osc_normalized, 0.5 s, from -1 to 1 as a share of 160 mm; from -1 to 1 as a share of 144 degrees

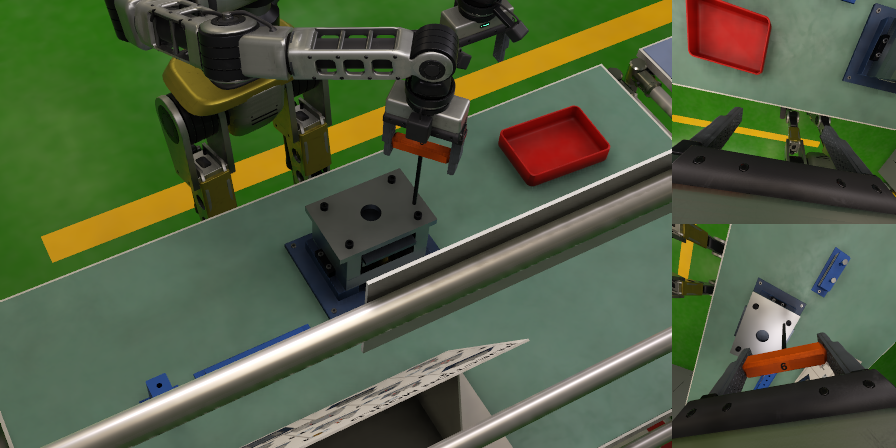R 528 -4 1193, 0 0 -100, 82 57 0, 89. L 370 221 1134, 0 0 -100, -11 -99 0, 110. Base. Camera 1295 -699 2374, -49 35 -80, 56 83 2

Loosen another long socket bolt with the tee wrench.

[-0.203, -0.016, 0.000, -0.001, -0.001, -0.336, -0.44, 0.000, 0.000, 0.000, 0.000, 0.000, 0.000, -1.00, 0.000, 0.000, 0.000]
